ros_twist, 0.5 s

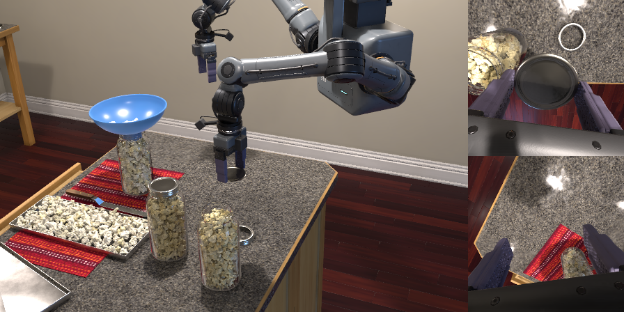R 422 -326 362, 0 0 -100, 0 100 0, 94. L 554 248 292, 0 -1 -100, -82 -58 0, 80. Base. Camera 1052 1616 1124, -31 -83 -47, -93 37 -4

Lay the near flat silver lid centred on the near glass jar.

right_twist: {linear: {x: 0.000, y: 0.000, z: 0.000}, angular: {x: 0.00, y: 0.00, z: 0.00}}
right_gripper: {position: 0.094}
left_twist: {linear: {x: 0.122, y: 0.141, z: -0.025}, angular: {x: 0.00, y: 0.00, z: 0.00}}
left_gripper: {position: 0.075}
cmd_vel: {linear: {x: 0.000, y: 0.000}, angular: {z: 0.000}}
